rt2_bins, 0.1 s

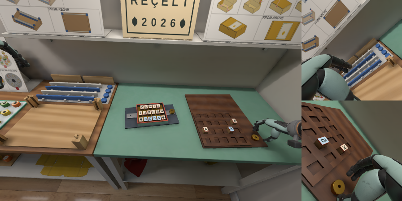R 414 -535 47, 0 0 -100, 100 1 0, 38, tips 13 14 104, 20 64 105, 5 65 105. L 523 302 329, 0 1 -100, -100 0 0, 81, tips 13 10 103, 18 -89 104, 3 -90 105. Base. Camera 206 -13 509, 70 -11 -70, -13 -99 3

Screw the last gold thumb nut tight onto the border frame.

0 129 129 124 128 128 128 135 128 128 128 128 128 128 128 128 128 128 128 128 128 128 128 0 128 128 128 128 128 128 128 128 128 128 128 128
